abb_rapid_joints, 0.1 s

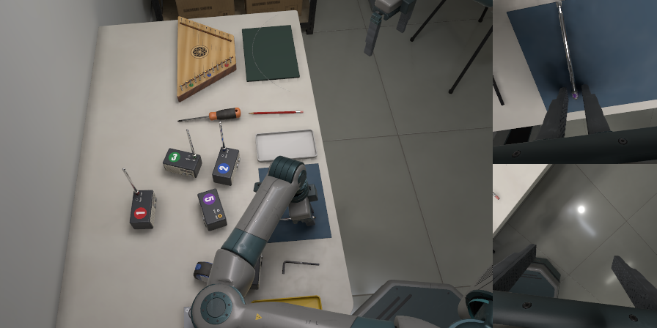R joints 98 38 -83 70 -88 104 -148, 721 -334 212, 0 0 -100, 0 -100 0, 128. L joints 80 43 -87 112 95 -80 -59, 514 145 17, -17 -22 -96, 80 -60 0, 24. Torso joints 623. Camera 228 550 1126, 41 -30 -86, -64 -77 -4
T_ROB_R: MoveAbsJ [98.2,38.4,-82.9,70.0,-88.2,103.6,-147.8], vmax, fine, tool0;
T_ROB_R: g_MoveTo 128.0;
T_ROB_L: MoveAbsJ [79.7,42.5,-87.3,111.9,94.8,-80.3,-59.2], vmax, fine, tool0;
T_ROB_L: g_MoveTo 23.6;
Set_torso [623.4];

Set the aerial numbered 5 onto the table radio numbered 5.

T_ROB_L: MoveAbsJ [79.6,42.5,-87.3,111.8,94.8,-80.3,-59.3], vmax, fine, tool0;
T_ROB_L: g_MoveTo 0.0;
